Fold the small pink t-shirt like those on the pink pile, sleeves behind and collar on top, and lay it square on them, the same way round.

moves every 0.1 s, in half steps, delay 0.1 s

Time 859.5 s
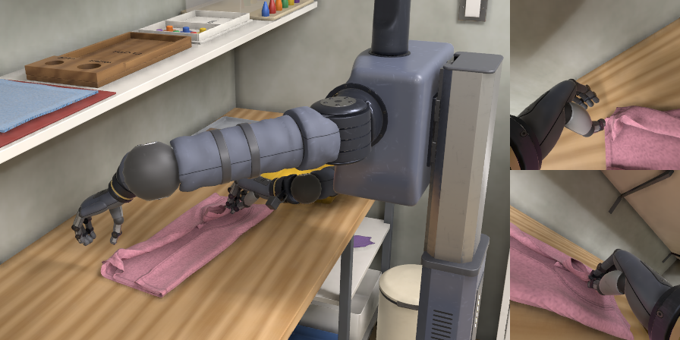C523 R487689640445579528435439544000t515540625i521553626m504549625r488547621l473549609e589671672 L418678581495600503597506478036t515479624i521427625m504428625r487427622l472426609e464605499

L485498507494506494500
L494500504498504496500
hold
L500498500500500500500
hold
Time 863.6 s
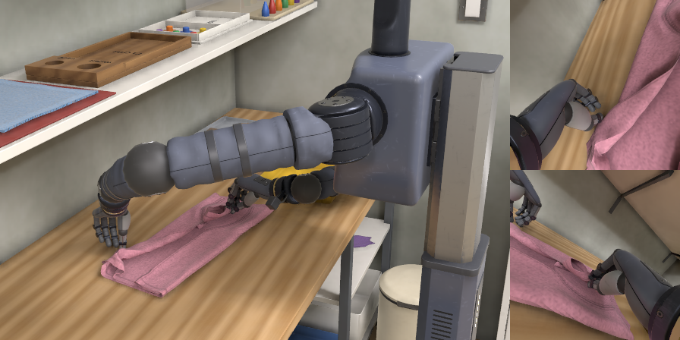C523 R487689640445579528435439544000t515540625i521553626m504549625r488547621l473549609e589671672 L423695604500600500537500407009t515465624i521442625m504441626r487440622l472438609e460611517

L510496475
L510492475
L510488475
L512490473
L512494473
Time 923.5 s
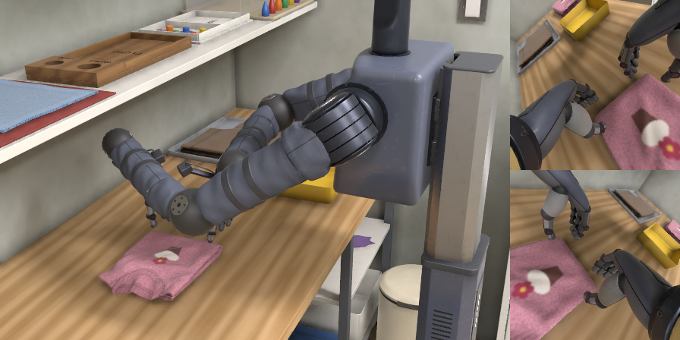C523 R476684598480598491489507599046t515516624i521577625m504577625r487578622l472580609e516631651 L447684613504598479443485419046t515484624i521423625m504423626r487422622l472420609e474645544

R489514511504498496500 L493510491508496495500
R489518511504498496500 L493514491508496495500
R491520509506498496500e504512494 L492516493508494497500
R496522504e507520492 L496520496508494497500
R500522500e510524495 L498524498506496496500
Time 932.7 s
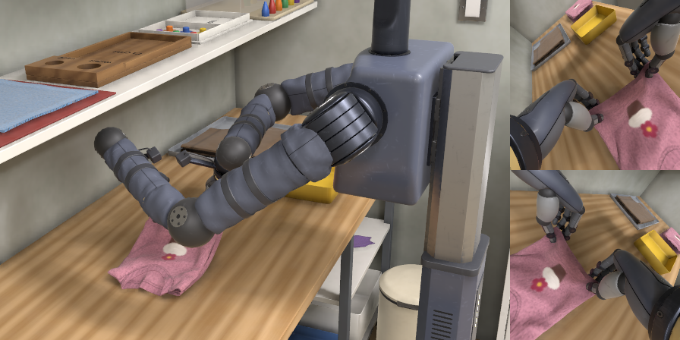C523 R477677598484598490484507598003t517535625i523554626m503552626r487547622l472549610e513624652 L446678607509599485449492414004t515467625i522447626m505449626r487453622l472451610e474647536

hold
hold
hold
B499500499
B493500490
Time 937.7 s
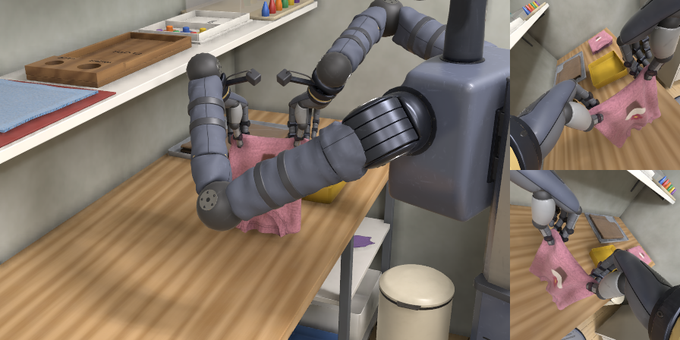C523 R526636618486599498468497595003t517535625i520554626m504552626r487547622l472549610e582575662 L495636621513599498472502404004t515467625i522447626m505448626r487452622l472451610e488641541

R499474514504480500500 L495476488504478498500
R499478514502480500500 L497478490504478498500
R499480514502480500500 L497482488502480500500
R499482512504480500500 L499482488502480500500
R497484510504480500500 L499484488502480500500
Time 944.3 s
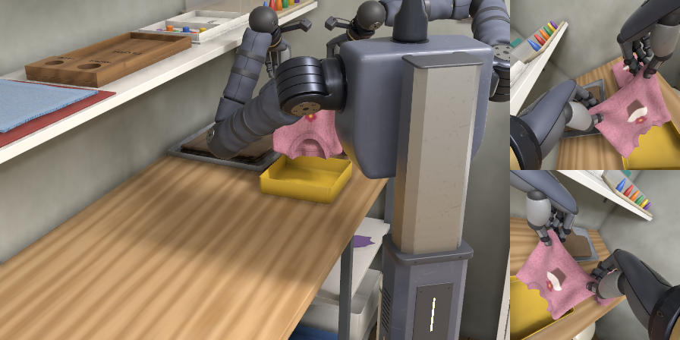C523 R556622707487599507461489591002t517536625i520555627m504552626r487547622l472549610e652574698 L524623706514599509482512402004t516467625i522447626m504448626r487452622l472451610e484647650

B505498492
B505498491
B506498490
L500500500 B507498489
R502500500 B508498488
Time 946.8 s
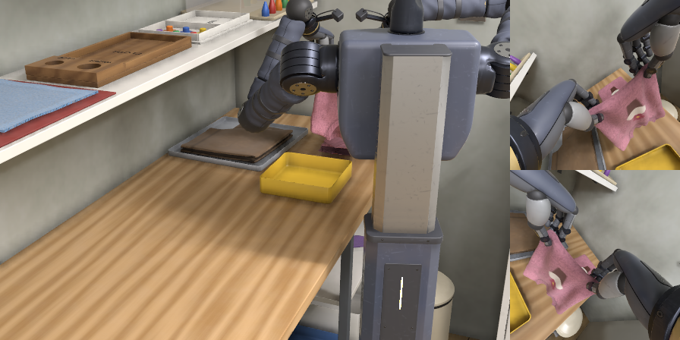C523 R587622733489599510486489598002t517536625i520555627m504552626r487547622l472549610e677574698 L555623740516599505456512411004t516466625i522447626m504448626r487453622l472451610e502647696

B503498492
B502498494
B502498495
B501498496
hold
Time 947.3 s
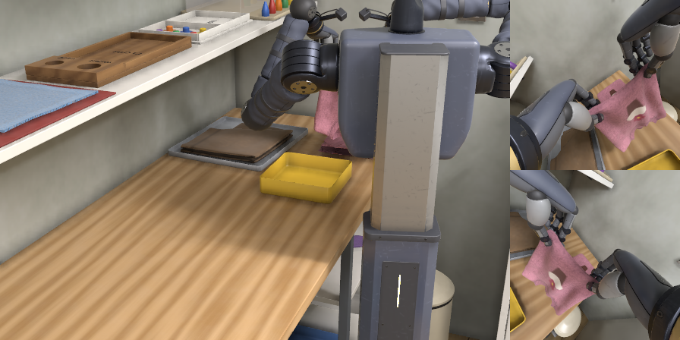C523 R590622734489599510489489599002t517536625i520555627m504552626r487547622l472549610e679574698 L559623743516599505454512412004t516466625i522447626m504448626r487453622l472451610e504647700

hold
hold
B500500500
hold
hold
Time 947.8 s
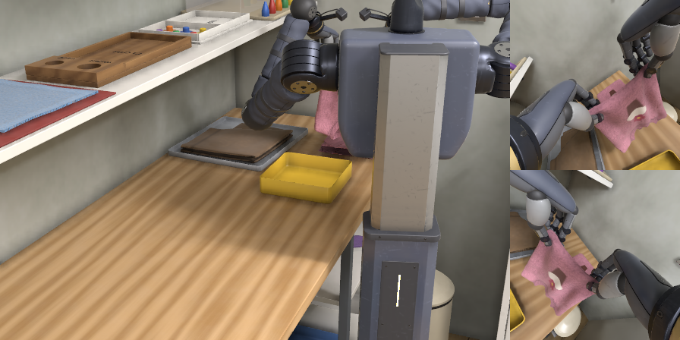C523 R590622735490599510489489599002t517536625i520555627m504552626r487547622l472549610e679574698 L559623743516599505454512412004t516466625i522447626m504448626r487453622l472451610e504647701

hold
hold
hold
hold
hold
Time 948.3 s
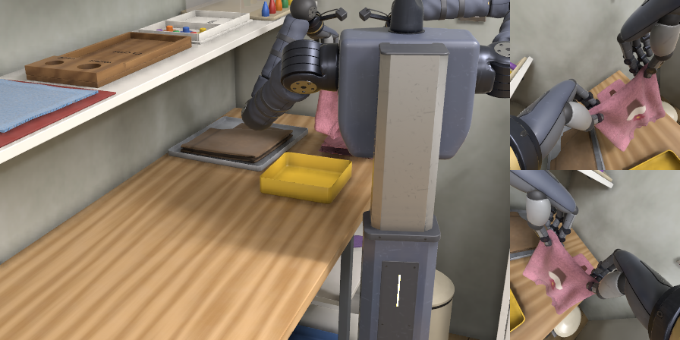C523 R590622735489599510489489599002t517536625i520555627m504552626r487547622l472549610e679574698 L559623743516599505454512412004t516466625i522447626m504448626r487453622l472451610e504647701

hold
hold
hold
hold
hold
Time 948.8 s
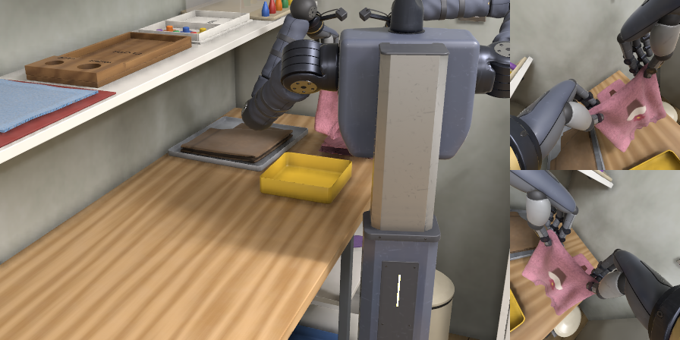C523 R590622735489599510489489599002t517536625i520555627m504552626r487547622l472549610e679574698 L559623743516599505454512412004t516466625i522447626m504448626r487453622l472451610e504647701

hold
hold
hold
hold
R500500500 L500500500
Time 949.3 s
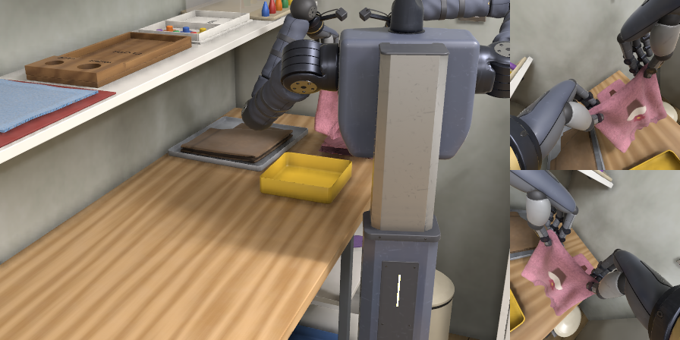C523 R590622735489599510489489599002t517536625i520555627m504552626r487547622l472549610e679574698 L559623743516599505454512412004t516466625i522447626m504448626r487453622l472451610e504647701

R500510500e500510500 L500510500e500510500
R500526500e500526500 L500526500e500526500
R500540500e500540500 L500540500e500540500
R500544500e500544500 L500544500e500544500
R500538500e500542498 L500538500e500540502
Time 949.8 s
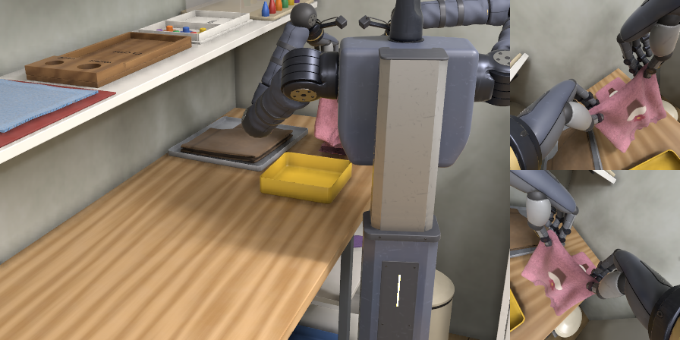C523 R590629735490599510489489599002t517536625i520555627m504552626r487547622l472549610e679579698 L559630743516599505454512412004t516466625i522447626m504448626r487453622l472451610e504652700

R500524498e500528498 L500524500e500526502
Le500510502
L500500498
hold
R502502500
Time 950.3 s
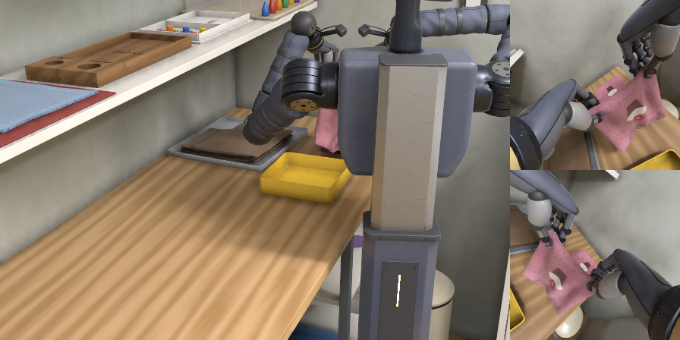C523 R590633735489599510489489599002t517536625i520555627m504552626r487547622l472549610e679585698 L559634743516599505454512412004t516466625i522447626m504448626r487453622l472451610e504658701

hold
hold
hold
R500500502 L500500502
R502500506 L500500506e486492501
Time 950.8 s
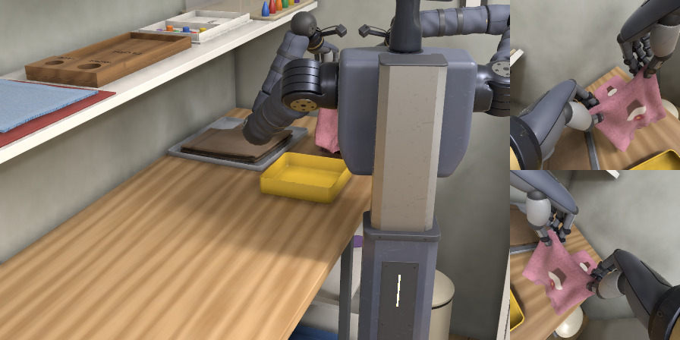C523 R590633735489599510489489599002t517536625i520555627m504552626r487547622l472549610e679585698 L559634743516599505454512412004t516466625i522447626m504448626r487453622l472451610e504658701

R501500510 L501500512e480486501
R503498512 L503500514e482484503
R503500516 L503500516498500500500e486486503
R505500518498502500500 L503500518e488486503
R505500520 L504500522e490486505
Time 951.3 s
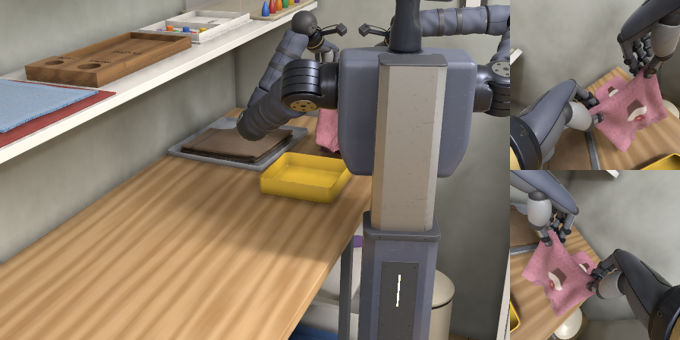C523 R590633738490599510489489599002t517536625i520555627m504552626r487547622l472549610e679585698 L559634746516599504454511412004t516466625i522447626m504448626r487453622l472451610e500655701

R504502522 L504502524e490484505
R506502525498500502500 L504502526500502502500e486480505
R508500527 L506502528e482476505
R508502527 L506504528498500500500e491482507
R506502526500502500500 L506502528
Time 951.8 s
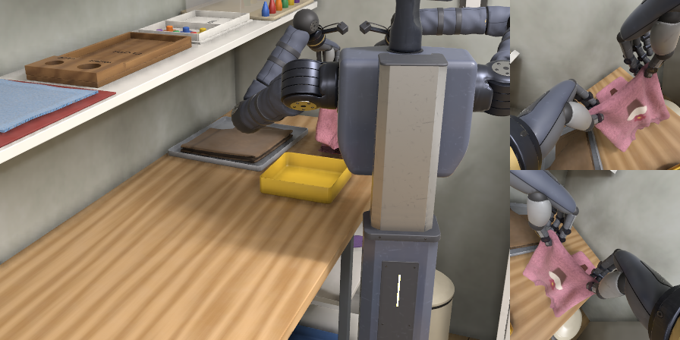C523 R592634745489599508490491599002t517536625i520555627m504552626r487547622l472549610e680587699 L561635754515599503453510412004t516466625i522447626m504448626r487453622l472451610e497650703

R506502526 L506504528498500500500
R506502525498500502500 L506504526
R508504525 L508504525
R508504525498500502500 L508506525500502502500
R508508523 L506508526
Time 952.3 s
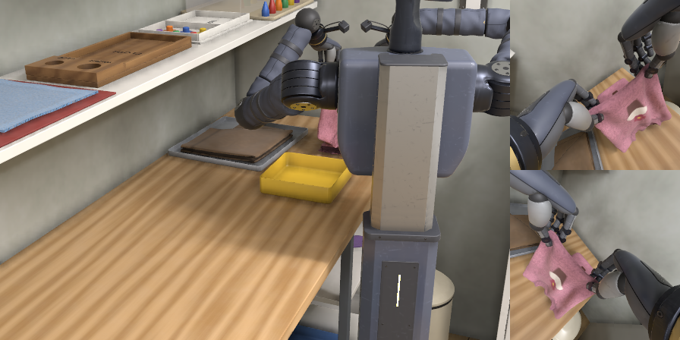C523 R594635752488599507490492599002t517536625i520555627m504552626r487547622l472549610e680589699 L563636761515599501453508412004t516466625i522447626m504448626r487453622l472451610e499648705

R506510523498502500500 L506510526498500500500
R506514523496500500500 L506512525
R506516523496500502500 L506516523
R509518521 L509518521
R509518519498500502500 L509520521498500502500
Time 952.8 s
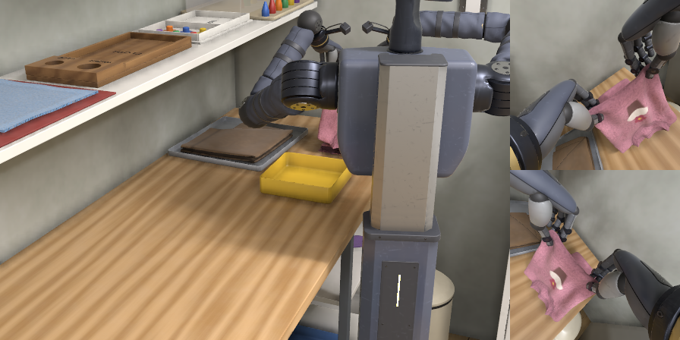C523 R595638758487599504491495599002t517536625i520555627m504552626r487547622l472549610e680592700 L565640768515599500452507412004t516466625i522447626m504448626r487453622l472451610e502647707

R509518517e500508502 L507520519
R507520517498500500500e498504502 L507518519
R507518515498500500500 L505518514
R505514510498500502500 L503516512
R505512510 L503512510
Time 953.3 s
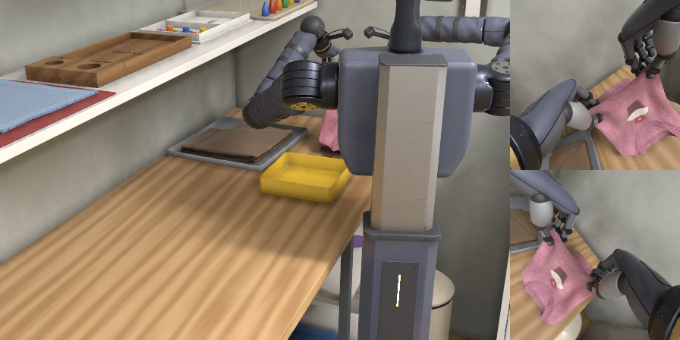C523 R597643762487599502490497599002t517536625i520555627m504552626r487547622l472549610e679595701 L567645772514599499452506412004t516467625i522447626m504448626r487453622l472451610e504648707

R505510508 L503510508498500500500
R504510506498500500500 L504510506
R502506504 L502506506
hold
R500500500 L500500500
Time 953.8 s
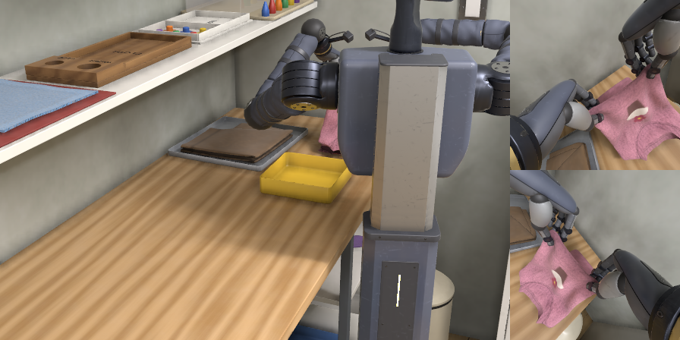C523 R598646764486599501490498600002t517536625i520555627m504552626r487547622l472549610e679597701 L567648774514599498452505412004t516467625i522447626m504448626r487453622l472451610e506649707

hold
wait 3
R502502502 L500502502
R504504504 L502504504
R504506506 L503506508
R505508510498500500500 L503508510
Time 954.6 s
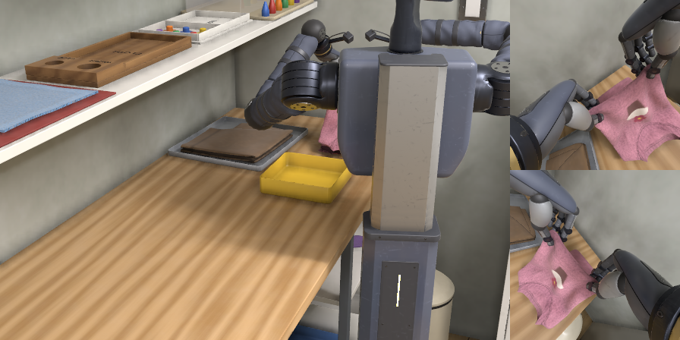C523 R598646765486599501490498600002t517536625i520555627m504552626r487547622l472549610e679597701 L568648775514599498452505412004t516467625i522447626m504448626r487453622l472451610e506649707

R505512512 L503510510
R505514514498500502500 L505514512498500502500
R507516517 L505516516
R507518519498500502500 L507516519
R509520521 L507518519
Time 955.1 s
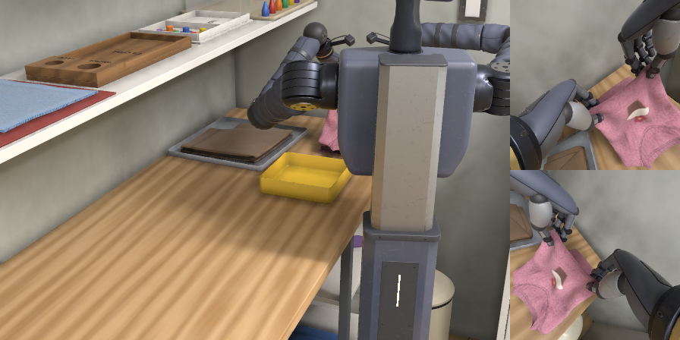C523 R600650769485599499490500600002t517536625i520555627m504552626r487547622l472549610e679600702 L569652779513599497452504412004t516467625i522447626m504448626r487453622l472451610e508649708

R509522521498498502500 L507520521
R509522521496498502500 L507522521498498500500
R508522523 L507522521
R508524523498500500500 L506522523500500502500
R509524521498500500500 L507522521500500502500
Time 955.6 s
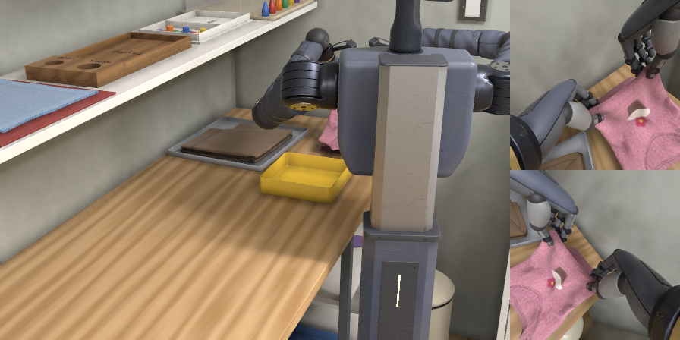C523 R602656775484599496489502599002t517536625i520555626m504552626r487547622l472549610e678604703 L571658784513599496453503412004t516467625i522447626m504448626r487453622l472451610e511649709

R509524521496500502500 L507522521
R509524521e490508505 L507522521498500500500
R508524523498500502500 L507522521
R506524523 L507524521
R507526521498498500500 L507524519500500502500
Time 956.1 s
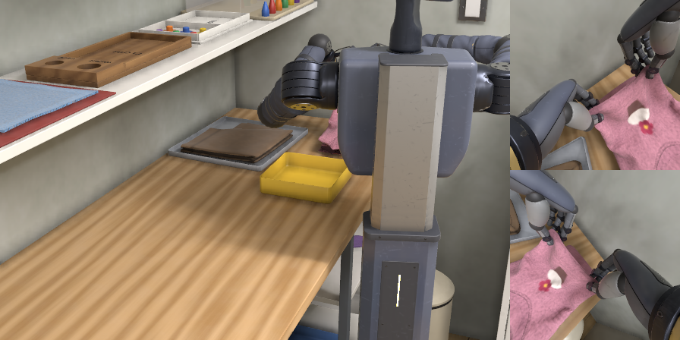C523 R604663780483598493489505599002t517536625i520555626m504552626r487547622l472549610e675607704 L573664790512599495453501412004t516467625i522447626m504448626r487453622l472451610e515649710

R509524519496498500500 L507524519498500502500
R509524519496500502500 L507524519
R507526519498500502500 L507524519
R507524519498500502500 L505522516500500500500
R507522517 L505520514
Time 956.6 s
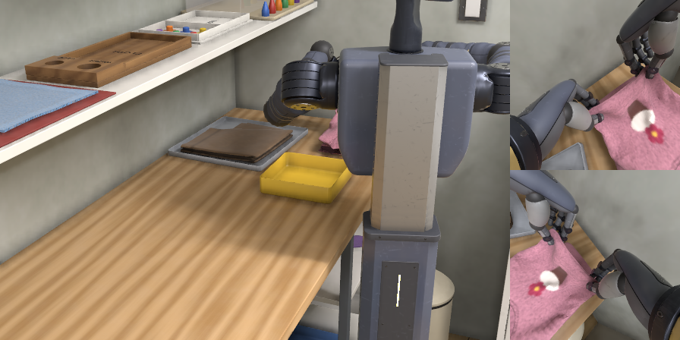C523 R606670786482598490488508599002t517536625i520555626m504552626r487547622l472549610e671612706 L575671795512599493453500412004t516467625i522447626m504448626r487453622l472451610e519648712

R505520514498500500500 L503518512498500500500
R505516512498498500500 L503516512
R503512510 L503512510
R503512508498500500500 L503510508
R504510506 L502508506500500502500
